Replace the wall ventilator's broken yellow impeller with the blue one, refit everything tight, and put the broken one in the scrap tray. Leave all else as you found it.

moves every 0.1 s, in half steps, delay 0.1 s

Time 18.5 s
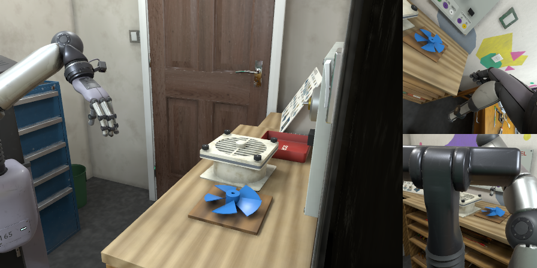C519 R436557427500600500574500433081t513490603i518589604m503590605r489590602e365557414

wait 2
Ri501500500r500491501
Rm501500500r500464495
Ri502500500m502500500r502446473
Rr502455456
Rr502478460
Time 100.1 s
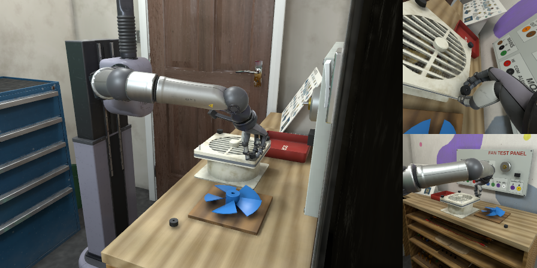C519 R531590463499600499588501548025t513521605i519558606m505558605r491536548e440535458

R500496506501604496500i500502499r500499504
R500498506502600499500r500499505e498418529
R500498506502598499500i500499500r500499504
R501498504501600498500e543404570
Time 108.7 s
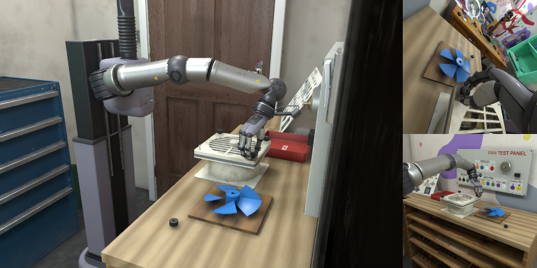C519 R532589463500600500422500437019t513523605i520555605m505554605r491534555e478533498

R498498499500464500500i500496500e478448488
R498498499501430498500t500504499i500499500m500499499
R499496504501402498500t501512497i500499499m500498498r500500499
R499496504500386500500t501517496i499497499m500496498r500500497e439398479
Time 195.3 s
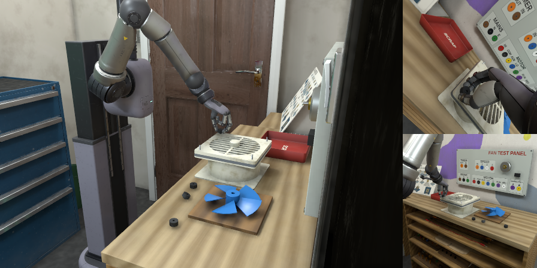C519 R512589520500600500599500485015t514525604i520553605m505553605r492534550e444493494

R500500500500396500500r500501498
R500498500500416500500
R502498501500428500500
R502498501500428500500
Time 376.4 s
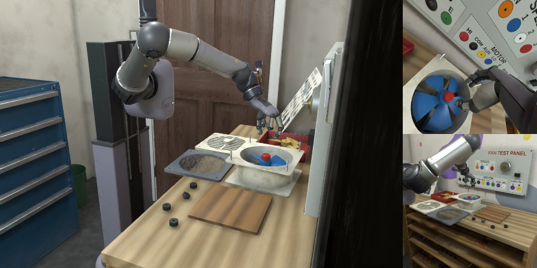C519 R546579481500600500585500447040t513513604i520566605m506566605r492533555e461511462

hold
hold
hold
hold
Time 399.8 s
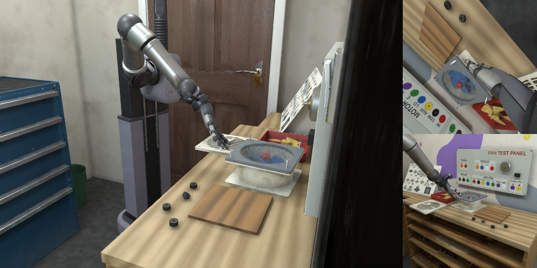C519 R517577492585501447496600496028t557574573i527611590m504618595r482611591e433502541

hold
hold
hold
hold
R501500502
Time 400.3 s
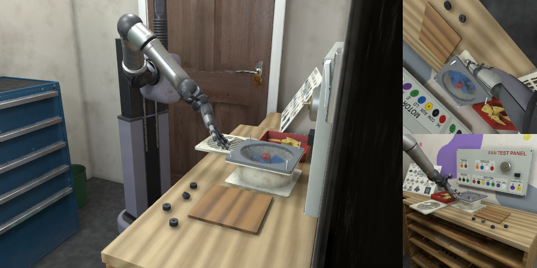C519 R517577493585501447496600496028t557574573i527611590m504618595r482611591e433502541

hold
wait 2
R502504536498496491500
R504510569499492483500e464524473
R503514602499486475500e451542461
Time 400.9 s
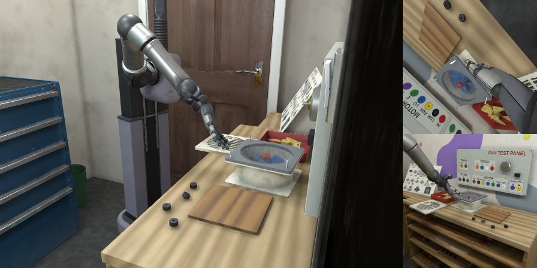C519 R517578496586499449498600495028t557574573i527611590m504618595r482611591e430504539

R504514619498482470500e452558456
R506514628496478468500e459570453
R508514629494472469500e475572456
R510512629493464473500e489568464
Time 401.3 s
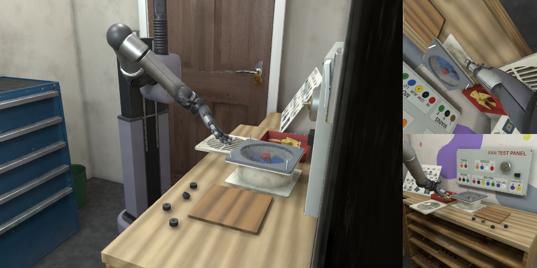C519 R518580517589483459517598494028t557574573i527611590m504618595r482611591e423515531

R512512628489456478500e502558471
R518508621481444486500e507542481
R526504609474434495500e509524490
R532496586467428505500
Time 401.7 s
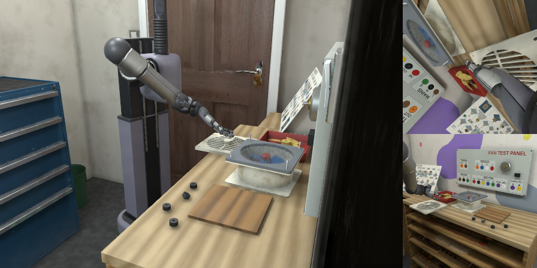C519 R521582540594469487530595493028t557574573i527611590m504618595r482611591e424523527

R533492561461428514500
R533486538457428519500
R533486524459430522500
R531486507460436524500
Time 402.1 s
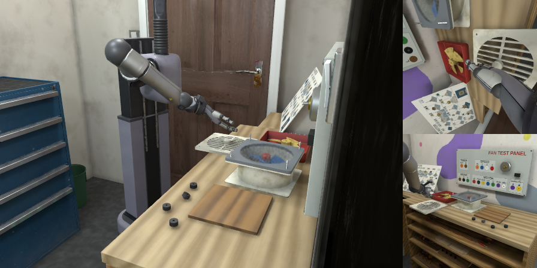C519 R527580552591480536527595484028t557574573i527611590m504618595r482611591e422525526

R529486493460442524500
R526486489461438522500
R528482495461432520500
R529480502464426519500
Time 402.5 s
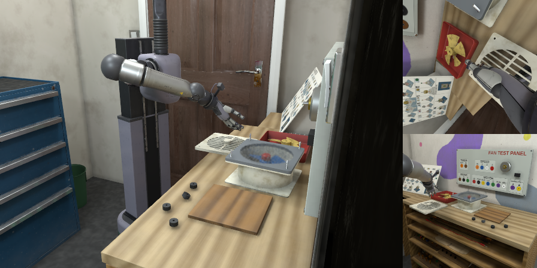C519 R532579552571505570522593471028t557574573i527611590m504618595r482611591e424537523

R529480506464424517500
R526484509463422515500
R526486511462422508500
R522488517462424504500
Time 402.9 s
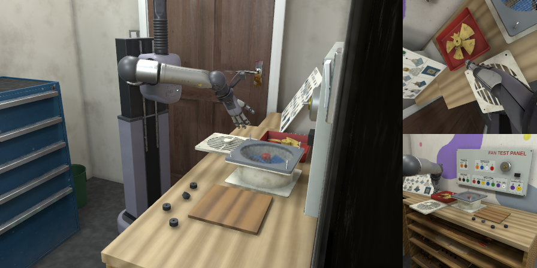C519 R536577553531529590529588462028t557574573i527611590m504618595r482611591e442535525

R519490522461424498500e587490530
R517492528461424491500e574488533
R514494533460426487500e562488532
R510496538460428480500e546484527
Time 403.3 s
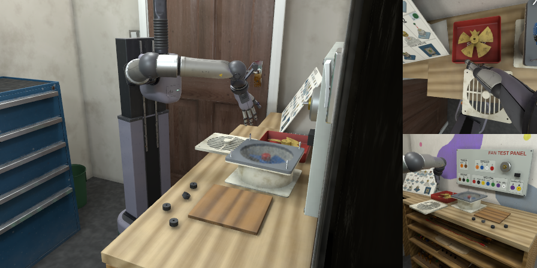C519 R538576557489551585550577460028t557574573i527611590m504618595r482611591e456533531

R507496543459430474500e531484521
R504496547459432468500
R503498551460434464500
R498500553461436460500
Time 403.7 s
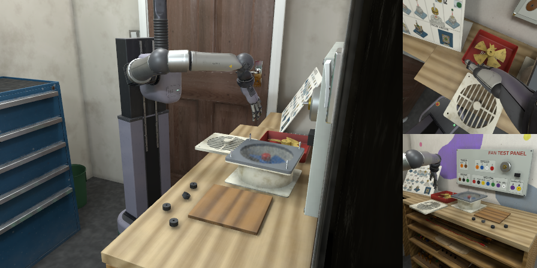C519 R539576563467574559576557471028t557574573i527611590m504618595r482611591e460529534

R495500557462436458500
R492502558463438454500e483486495
R492502560465438453500e479492492
R489504561468440450500e478496490
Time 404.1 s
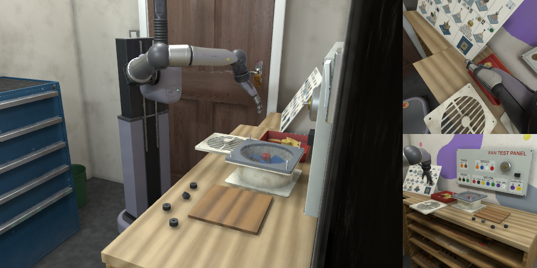C519 R538578572473593526595530495028t557574573i527611590m504618595r482611591e457526534

R488506559470442452500
R489504549474452460500
R492504535481466470500
R497502520490482483500
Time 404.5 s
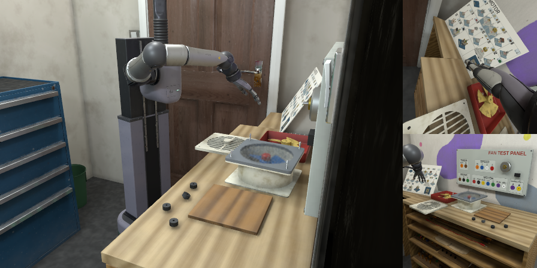C519 R537579581495600502597504525028t557574573i527611590m504618595r482611591e454525533

R497502510
hold
hold
hold
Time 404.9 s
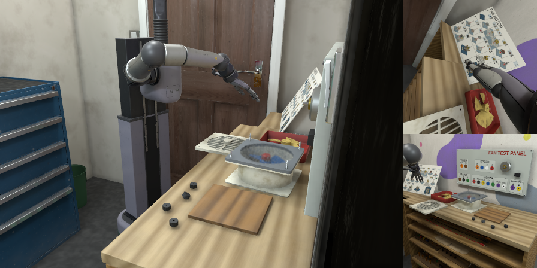C519 R537579582500600500596500529028t557574573i527611590m504618595r482611591e454525533

hold
hold
R500500500
hold
hold
R500498500
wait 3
Rt504492505i499497503m501499501r500499501
Rt503469519i497491508m501492505r502483509
R499500502t485442530i495486510m501481508r506442504
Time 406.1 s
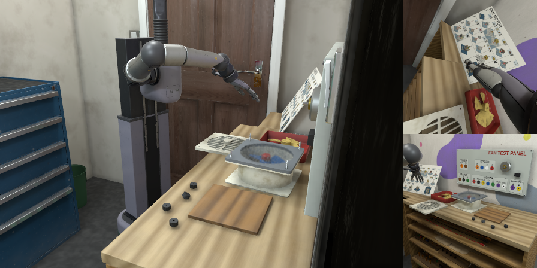C519 R537579582500600500596500529031t559570575i526609592m505618596r482611592e453525532

Rt460428526i494482511m500478509r509426476
Rt454443513i496486507m500479505r507442459
Rt465465501m500488502r504476462
Rt484485497
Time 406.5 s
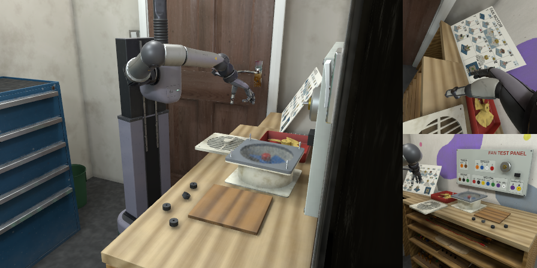C519 R537579582500600500596500529081t523499606i520591603m505593605r491534569e453525532

Rt494494498r500499494
Rr500500496
Rr500501497 B501498502
B502490507
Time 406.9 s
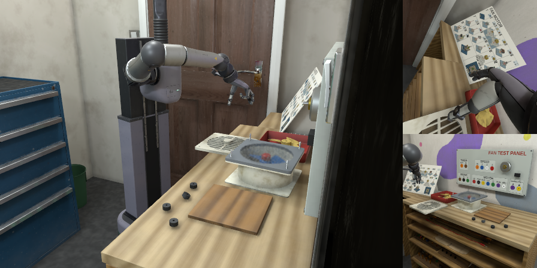C519 R537579582500600500596500529081t513490603i520590604m505590605r492533557e454525532

B504478515
B507467523
B510457531
B512449537
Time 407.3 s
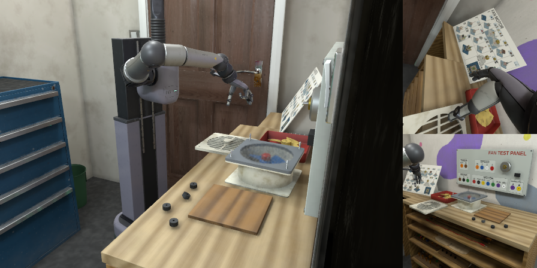C519 R534579578500600499594500535081t513490603i520590604m505590605r492534556e453525522

B514443541
B515439543
B515438545
B515439544
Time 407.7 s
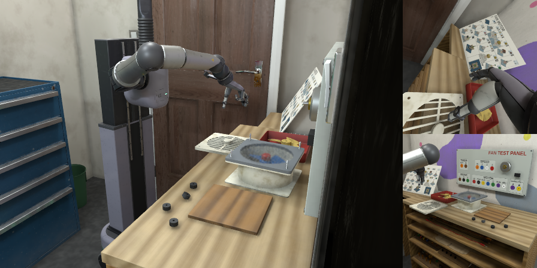C519 R528579567500600500589500546081t513490603i520590604m505590605r492534556e455525500

B514442542
B512448538
B510455532
B508465525
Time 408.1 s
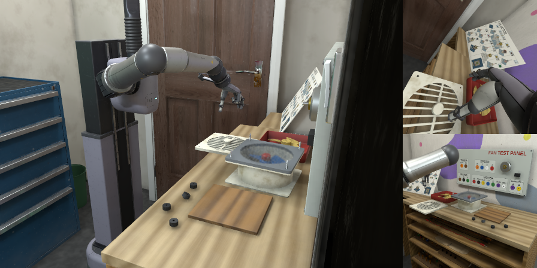C519 R523579555500600500582500557081t513490603i520590604m505590605r492534556e459525482

B506475518
B503487510
hold
hold
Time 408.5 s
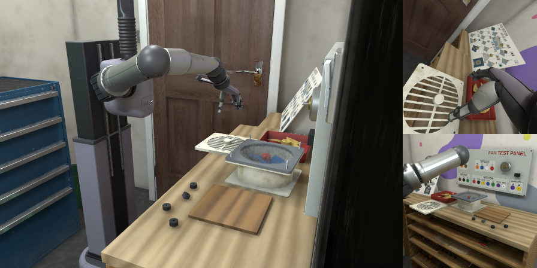C519 R522579551500600500580500561081t513490603i520590604m505590605r492534556e461525477

hold
hold
hold
hold
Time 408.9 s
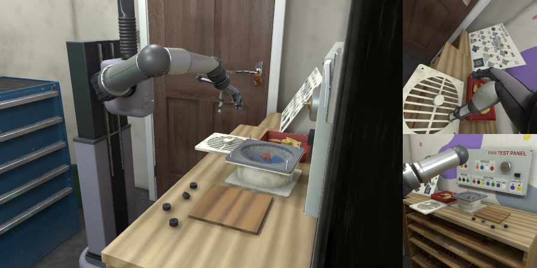C519 R522579552500600500580500561081t513490603i520590604m505590605r492534556e461525477

hold
hold
hold
hold
hold
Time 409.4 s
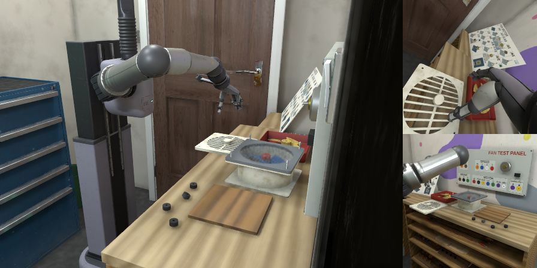C519 R522579552500600500580500561081t513490603i520590604m505590605r492534556e461525477

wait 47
R498540501t500510501i500491501m500495500
R496580501t500517501i500484501m500488500
R494612500t500516501i500485501m500488500e521548500
R494610498500502500500t500507500i500494500m500488500
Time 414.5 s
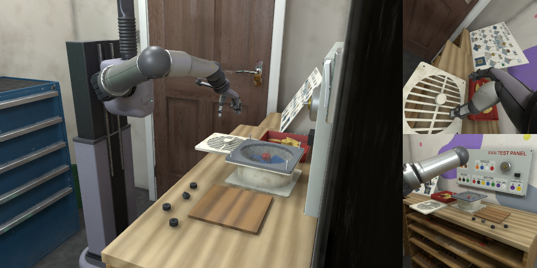C519 R522588552500600500580500560067t513501604i520578605m505582605r492534556e463529477

R494586500i500499500m500498500
R496554501500500500500t500515499i499492500m500494500r500500499
R499528502t499503500i500496500m500497500
R499516502t500511499i500495500m500494499
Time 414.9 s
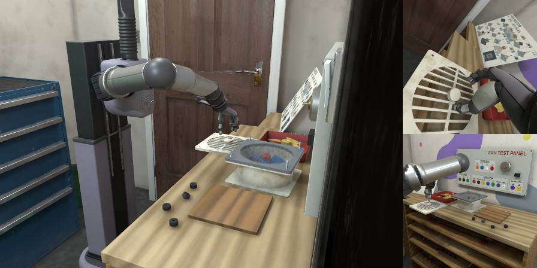C519 R521602551500600500580500560049t513511604i520571605m505575605r492534555e465534477

Rt500495500i500501500m500497500
R499502502i500501500r500500501
hold
hold
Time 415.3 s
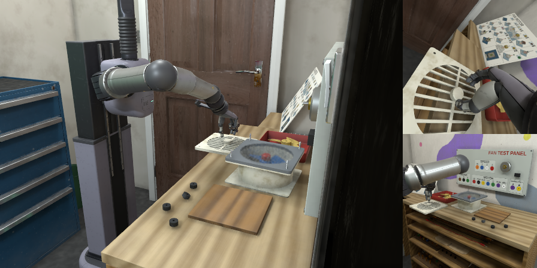C519 R521604551500600500580500560048t513510604i520570605m505571605r492534555e466535477

hold
R500510500
R500524500
R499534502
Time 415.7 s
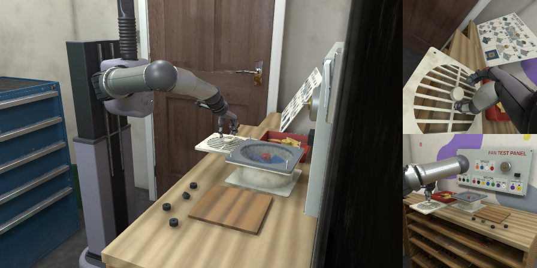C519 R521606551500600500580500560050t513508604i520570605m505570605r492534556e466536477

R499534502
R499526502
R499516502
R499508502
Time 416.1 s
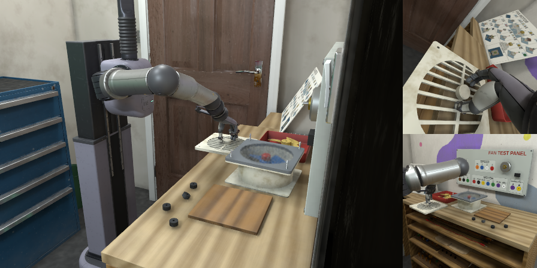C519 R521611551500600500580500560050t513508604i520570605m505570605r492534556e467539477

hold
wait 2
R499500502500502500500t500509500i500491500m500492500
Rt500513500i500488500m500488500
Ri500488500m500488500
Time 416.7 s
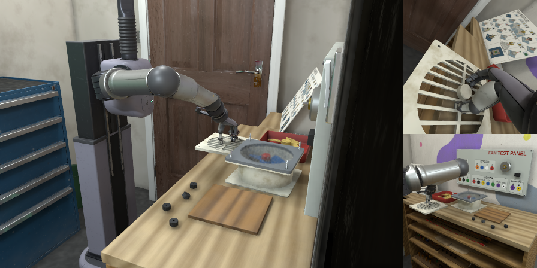C519 R521611551500600500580500560042t513512604i520566605m505567605r492534556e467539478

Rt500501500i500499500m500499500
Rt500506499i500498499m500498499r500500498
Rt501514497i499494499m500495498
Rt502520495i499490498m500490497r500500497
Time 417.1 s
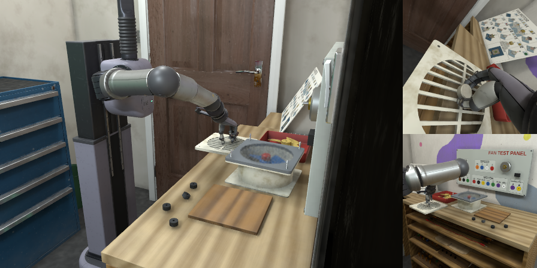C519 R521611551500600500580500559028t513519604i520560605m505560605r492534555e467539478

R499498502500498500500
Rt501518495i499489497m500490497r500500498
Rr500500498
R500496500r500500498
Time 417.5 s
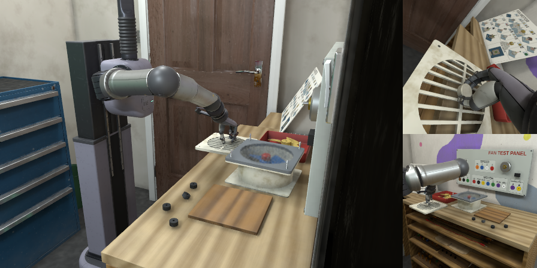C519 R521611551500600500580500560025t513521604i520558605m505559605r492534552e467539478

R500494500r500500498
R499488502
R498480501r500500498
R498470501e493486496
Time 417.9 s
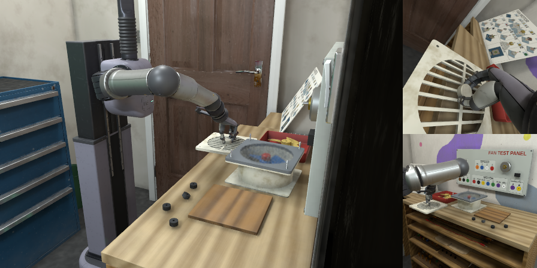C519 R522610551500600500580500560025t512521604i520558605m505558605r492534550e467538478

R499466502e493486496
R499466502r500501498
R499474502
hold
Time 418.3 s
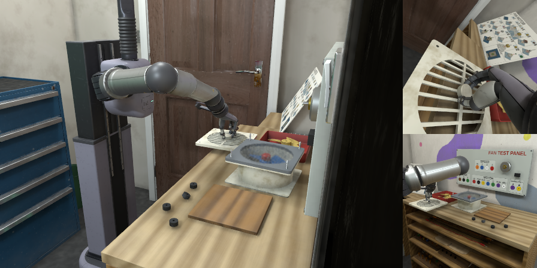C519 R521605551500600500580500560025t512521604i520558605m505558605r492535548e466535477

R499492502
Rt502519494r500501499
hold
hold
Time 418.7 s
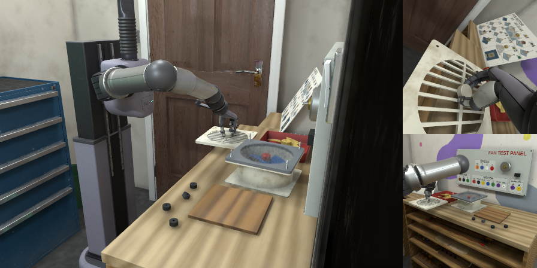C519 R521604551500600500580500560025t512521604i520558605m505559605r492536547e466535477

R499454502500502500500
R500412500e481456495
R502386494e473448492
R502390486500502500500e472458490
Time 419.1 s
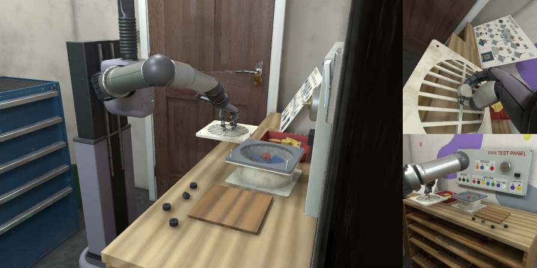C519 R522592551500600500580500559025t512521604i520558605m505559605r492536547e463529476

R510408465
R517430447500504500500
R526456422
R533474405
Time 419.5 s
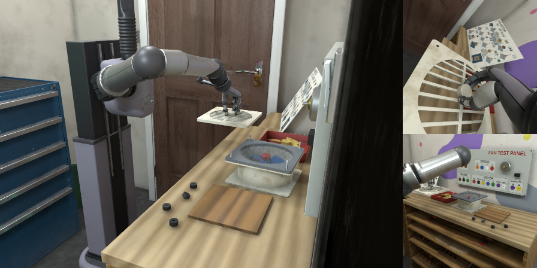C519 R524579542500600500581500558025t512521604i520558605m505559605r492536546e457525472

R539488390498502501500e468528464
R540496385e474534468
R541500383498504499500
R538498384
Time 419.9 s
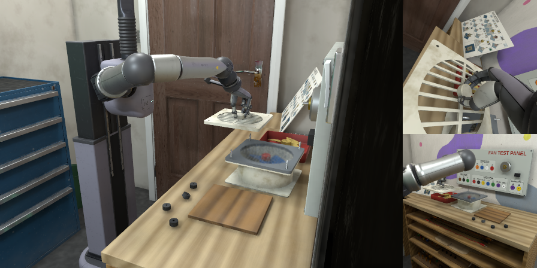C519 R532577522500600500582501557025t512521604i520558605m505559605r492536546e452531466

R538498384500504500500
R538498384
R541498383t503518495
R541500383498502499500e513528499
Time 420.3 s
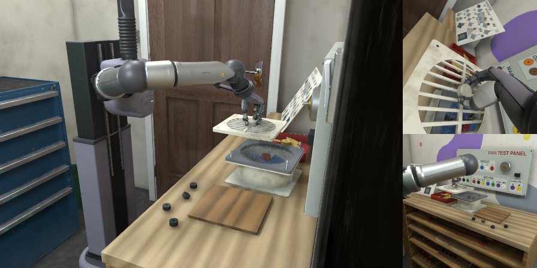C519 R539577500499600500583500556025t513521604i520558605m505559605r492536546e450535464

R540502385
R536506392498504499500
R524512428
R511518468
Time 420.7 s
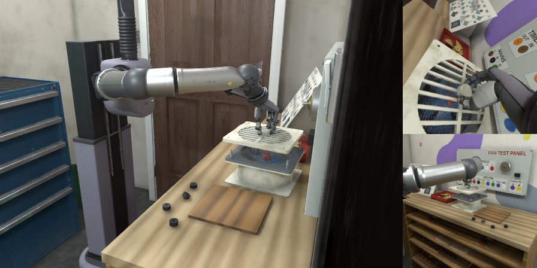C519 R545579481499600500584501554025t513521604i520558605m505558605r492536546e453539465

R502518494
R499514502
R499508502
hold
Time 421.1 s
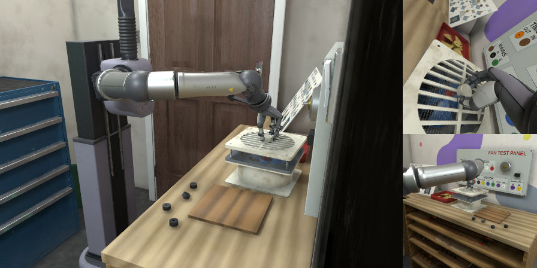C519 R546582479500600499584501554025t513521604i520558605m505558605r492536546e454540465

hold
hold
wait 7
R496496505
hold
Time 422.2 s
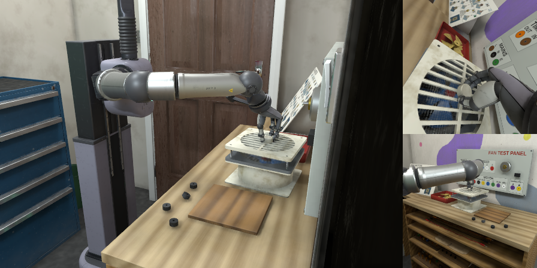C519 R546582480500600499584501554025t513521604i520558605m505558605r492536546e454540465

hold
hold
R499496502t501519495m500492498
hold
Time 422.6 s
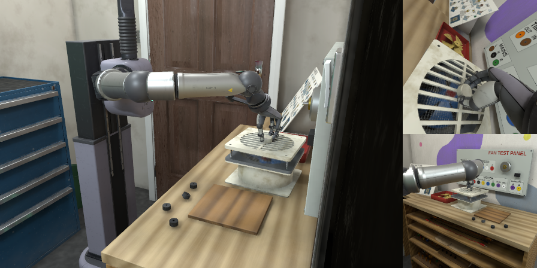C519 R545582480500600499584501554025t513521604i520558605m505558605r492536546e453540465

R499496504
R502496507500496500500
R503496511498494499500
R503498511498494499500
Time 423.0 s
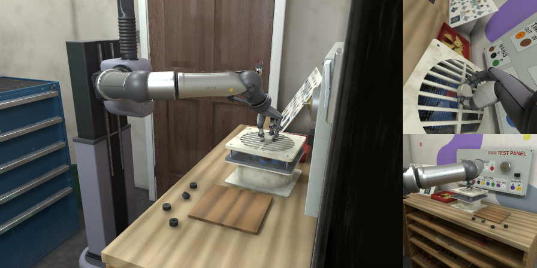C519 R546582480500600499583501555025t513521604i520558605m505559605r492536546e454540466

R502500507
R501502504
R499504502
R499504504
